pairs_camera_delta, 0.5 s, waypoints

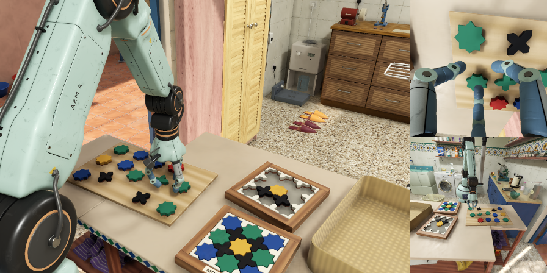R -99 128 954, 0 88 48, -57 -39 72, 47, tips 0 -31 147, 27 16 147, -27 16 147. Base. Camera 641, 0 -88 -48

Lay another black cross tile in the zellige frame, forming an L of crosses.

position x=-77 y=+15 z=+18 rotation rx=+0.0 ry=-8.3 rz=-4.2 grip=+1 index index_x=+0 index_y=+0 index_z=+0 middle middle_x=+0 middle_y=+0 middle_z=+0 | base forward=+0 left=+0 turn_left=+0.0
